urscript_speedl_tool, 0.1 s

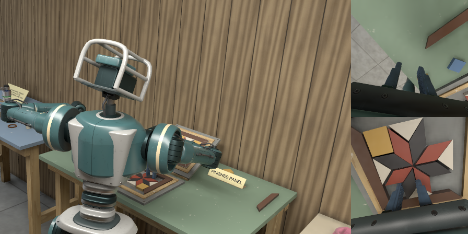R -47 887 1750, 0 100 -1, -79 0 61, 29. L -413 826 1846, 0 100 0, 100 0 4, 36. Base. Camera 923, 2 32 95, 100 -8 0

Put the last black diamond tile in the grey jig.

speedl(in_tool([0.000, 0.000, 0.000, 0.00, 0.00, 0.00]), a=5) # right
rq_move(153) # right
speedl(in_tool([0.000, 0.000, 0.000, 0.00, 0.00, 0.00]), a=5) # left
rq_move(171) # left
set_base([0.000, 0.000, 0.00])
